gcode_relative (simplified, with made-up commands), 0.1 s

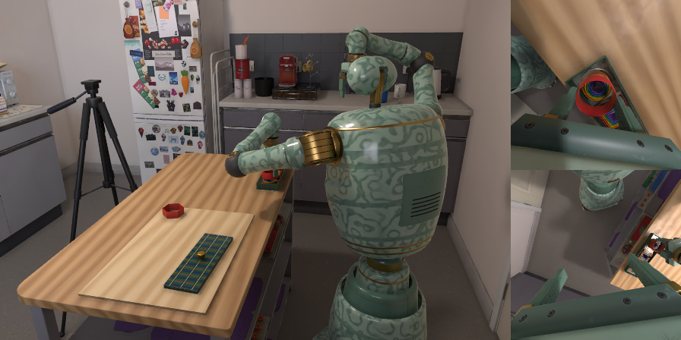R 387 -140 394, 0 0 -100, 0 100 0, 110. L 512 177 74, 1 1 -100, 100 8 1, 65. Base. Camera -877 953 695, 83 -42 -36, -46 -89 -2

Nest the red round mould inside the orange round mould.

T2 G91 G1 X0.3 Y0.4 Z-6.0 A0.0 B0.0 C0.0 S62.1
